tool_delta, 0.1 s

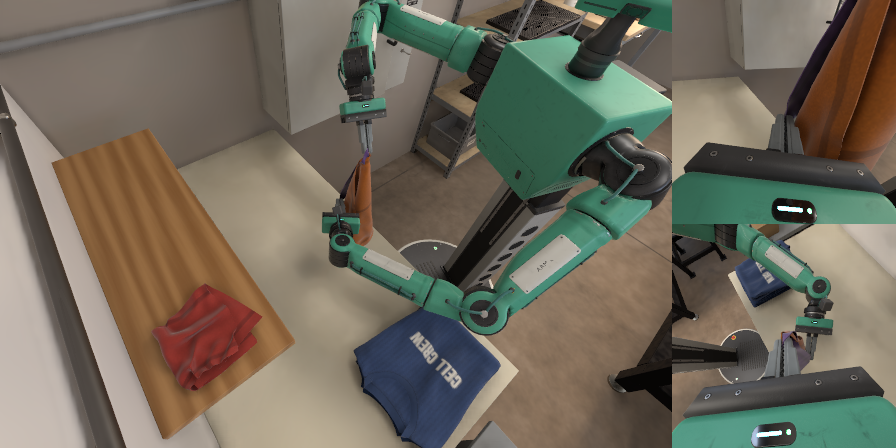R 112 564 655, 18 79 -58, -96 0 -29, 3. L 53 787 648, -1 21 98, 100 1 1, 2. Base. Camera 1776, 4 81 58, 100 -5 0

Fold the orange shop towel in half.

R500500500500500500498 L500500500500500500498 B500500500
